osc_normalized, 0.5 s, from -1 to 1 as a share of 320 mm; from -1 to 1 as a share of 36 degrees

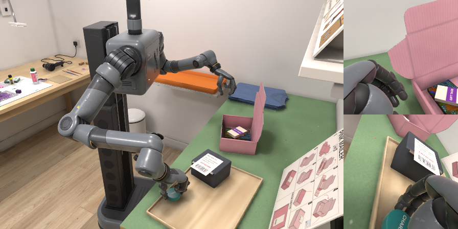R 325 -449 34, 0 0 -100, 70 71 0, 44, tips 16 13 123, 26 73 125, 6 74 125, -13 40 62. L 481 184 170, 8 -42 -91, -100 1 -10, 26, tips 17 -25 124, 25 -68 125, 6 -68 125, -13 -40 67. Base. Camera 461 -1123 741, -18 86 -49, 98 21 1

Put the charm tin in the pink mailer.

[0.083, 0.145, 0.237, 0.005, 0.004, -0.095, 0.38, 0.000, 0.000, 0.000, 0.000, 0.000, 0.000, 0.000, -0.003, 0.000, 0.000, 0.000, -0.011, 0.000, 0.000, 0.000, 0.000, 0.000, 0.000, 0.45, 0.000, 0.000, 0.000, 0.000, 0.000, 0.000, 0.000, 0.000, 0.000, 0.000, 0.000, 0.000, 0.000, 0.000, 0.000]
